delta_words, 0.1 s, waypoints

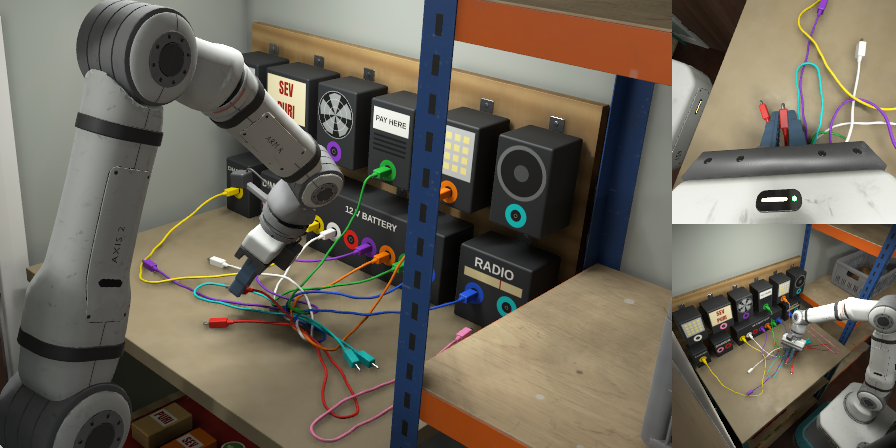R -121 606 1161, -47 87 17, 36 1 93, 11. Camera 667, 2 40 92, 100 -4 0

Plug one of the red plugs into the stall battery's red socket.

R right 6 up 39 away 9 tipaway 0 close 11
